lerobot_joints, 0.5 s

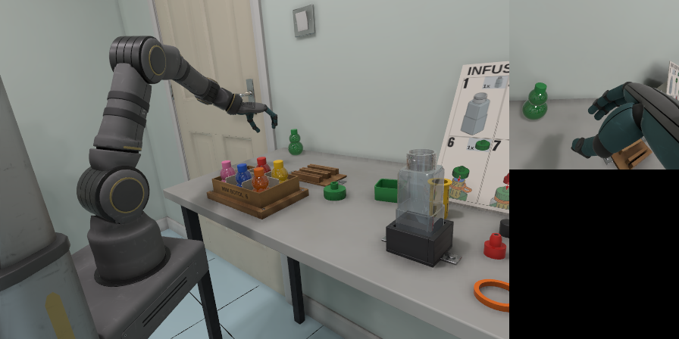R joints 16 21 23 94 -72 55 124, 598 -96 136, 45 -11 -89, 23 -94 24, 40, tips 13 13 105, 17 65 105, 4 66 105. Torso joints 407. Base. Camera -347 -499 314, 86 42 -29, 40 -91 -13
{"j1.pos": 16.4, "j2.pos": 20.9, "j3.pos": 23.4, "j4.pos": 93.7, "j5.pos": -72.1, "j6.pos": 54.7, "j7.pos": 124.1, "grip.pos": 49, "thumb_x.pos": 13.2, "thumb_y.pos": 13.2, "thumb_z.pos": 104.7, "index_x.pos": 17.4, "index_y.pos": 65.5, "index_z.pos": 105.3, "middle_x.pos": 3.6, "middle_y.pos": 65.8, "middle_z.pos": 105.0, "t1.pos": 407.1, "forward.pos": 0.0, "left.pos": 0.0, "turn_left.pos": 0.0}

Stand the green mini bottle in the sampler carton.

{"j1.pos": 20.9, "j2.pos": 47.0, "j3.pos": 27.8, "j4.pos": 56.8, "j5.pos": -70.4, "j6.pos": 41.8, "j7.pos": 93.8, "grip.pos": 49, "thumb_x.pos": 13.1, "thumb_y.pos": 13.2, "thumb_z.pos": 104.7, "index_x.pos": 17.3, "index_y.pos": 65.7, "index_z.pos": 105.3, "middle_x.pos": 3.7, "middle_y.pos": 65.2, "middle_z.pos": 105.0, "t1.pos": 406.4, "forward.pos": 0.0, "left.pos": -0.1, "turn_left.pos": 0.0}
